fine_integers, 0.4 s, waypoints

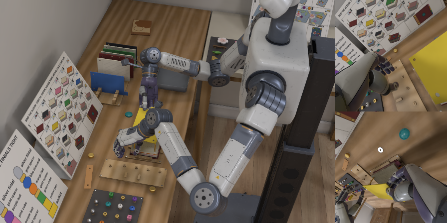R 486 -9 121, -21 97 -13, 9 -12 -99, 0, tips 15 41 123, 22 54 124, 4 54 124, -12 54 122, -27 52 109. L 498 201 95, 0 0 -100, -100 0 0, 31, tips 15 -24 125, 21 -70 126, 4 -70 126, -12 -70 122, -28 -72 110. Base. Camera 230 1342 1325, 9 -75 -66, -98 -17 6
48557,-941,12128,-16896,-2360,1110,0,1538,4107,12329,2220,5391,12447,390,5415,12432,-1233,5350,12208,-2732,5231,10867,49760,20144,9517,22218,-22198,-12,3101,1468,-2393,12459,2095,-7000,12563,418,-6990,12583,-1239,-7043,12164,-2758,-7237,10962,0,0,0

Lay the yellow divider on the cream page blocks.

48519,-979,10519,-16354,-2215,2000,27,1573,5901,11582,2049,4206,11909,418,5026,12250,-1233,5051,12109,-2764,5208,10888,49790,20109,9525,22220,-22201,-8,3091,1474,-2371,12462,2089,-6943,12567,418,-6982,12586,-1242,-7036,12167,-2750,-7221,10961,-2,10,1
